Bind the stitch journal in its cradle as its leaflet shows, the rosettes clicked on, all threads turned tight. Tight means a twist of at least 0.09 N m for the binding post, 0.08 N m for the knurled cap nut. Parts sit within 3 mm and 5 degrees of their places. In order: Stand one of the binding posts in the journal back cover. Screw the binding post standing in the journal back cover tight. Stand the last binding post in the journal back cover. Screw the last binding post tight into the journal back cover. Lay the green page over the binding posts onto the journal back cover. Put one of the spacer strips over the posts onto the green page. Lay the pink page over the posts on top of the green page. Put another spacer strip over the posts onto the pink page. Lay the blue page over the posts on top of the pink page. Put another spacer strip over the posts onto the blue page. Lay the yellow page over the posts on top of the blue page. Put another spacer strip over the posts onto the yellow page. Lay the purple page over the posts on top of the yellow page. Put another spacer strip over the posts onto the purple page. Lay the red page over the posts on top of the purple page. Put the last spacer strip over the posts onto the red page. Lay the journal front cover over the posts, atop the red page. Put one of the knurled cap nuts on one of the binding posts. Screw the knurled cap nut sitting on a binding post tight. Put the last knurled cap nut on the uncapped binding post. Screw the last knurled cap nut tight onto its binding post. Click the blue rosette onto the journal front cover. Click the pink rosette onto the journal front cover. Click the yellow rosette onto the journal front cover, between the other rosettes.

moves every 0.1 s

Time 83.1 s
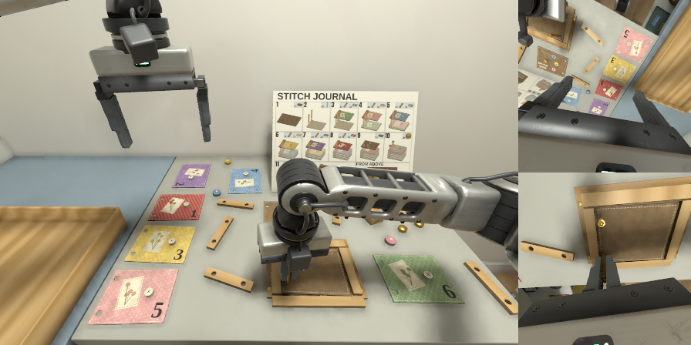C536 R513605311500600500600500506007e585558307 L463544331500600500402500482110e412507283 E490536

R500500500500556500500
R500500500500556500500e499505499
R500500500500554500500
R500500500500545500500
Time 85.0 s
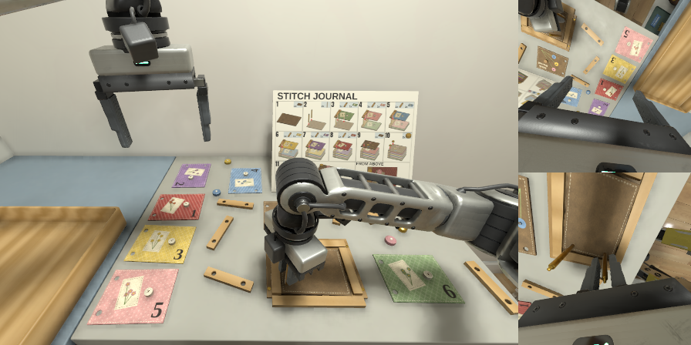C536 R513605311500600500547500412018e584562305 L463544331500600500402500482110e412507282 E490536

R500493500 L501506502500502500460
R500483500 L504515504500505500460
R499469500e499479508 L507529507500509500460
R502458500500498500500e503462510 L510540511500512500462
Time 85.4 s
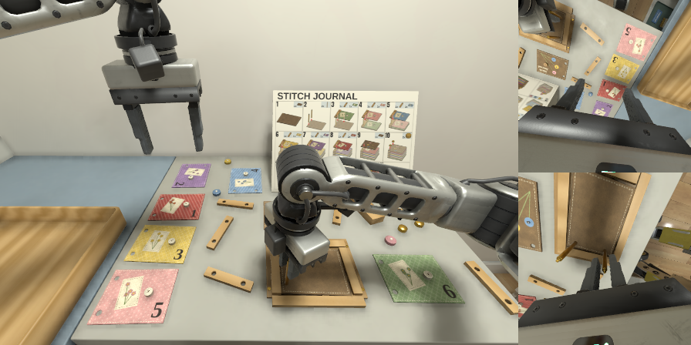C536 R513598311500600500547500412018e583557307 L464551332500600500401500489064e413511284 E490536

R514455501500490500500e515449504 L512549513500515500500
R528461502499479500516e528457493 L513554514500517500500
R544481503499467500500e541479478 L514555515501517500500
R555500503500458500500 L514555515501517500500
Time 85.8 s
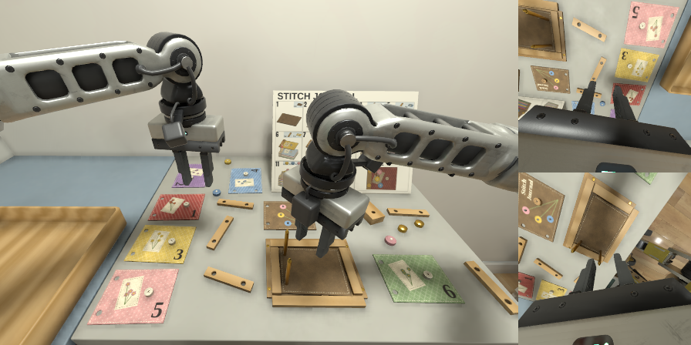C536 R524583312500600500571500429034e595541304 L470574339500600500401500513032e417522290 E490536

R559509503500455500500 L513554514500516500500
R559510504499454500500 L511550512500514500500
R558510504499455500500 L507542508501509500500
R558510503500455500500 L504533504501504500500
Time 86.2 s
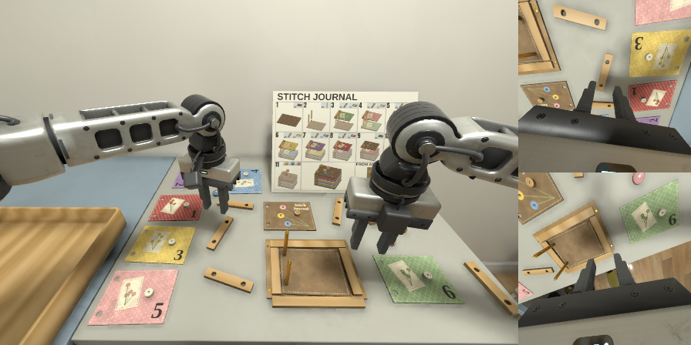C536 R549587314499600499599500489034e615542285 L474596343500600500406500533032e423534293 E490536

R557509503501455500500 L501522501
R556509504500456499500 L500514500
R555510504500457499500 L500507500
R553511503500459500500
